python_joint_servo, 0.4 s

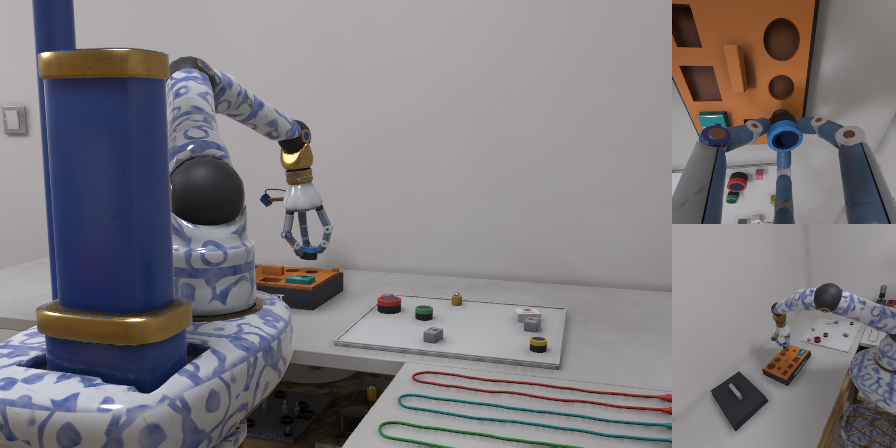R joints -40 55 -54 81 42 61 12, 618 58 106, 8 -9 -99, 85 -51 11, 36, tips 0 -25 146, 23 13 146, -23 13 146. Torso joints 526. Base. Camera -862 -522 401, 93 32 -15, 33 -94 -1
arm.servo_j([-0.695, 0.966, -0.935, 1.419, 0.738, 1.058, 0.216])
arm.gripper.move(0.036)
arm.move_thumb(0.000, -0.025, 0.146)
arm.move_index(0.023, 0.013, 0.146)
arm.move_middle(-0.023, 0.013, 0.146)
torso.move(0.526)
base.move(0.000, 0.000, 0.000)

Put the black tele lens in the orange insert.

arm.servo_j([-0.760, 1.052, -0.903, 1.262, 0.745, 1.130, 0.439])
arm.gripper.move(0.021)
arm.move_thumb(0.000, -0.021, 0.145)
arm.move_index(0.017, 0.009, 0.143)
arm.move_middle(-0.016, 0.009, 0.144)
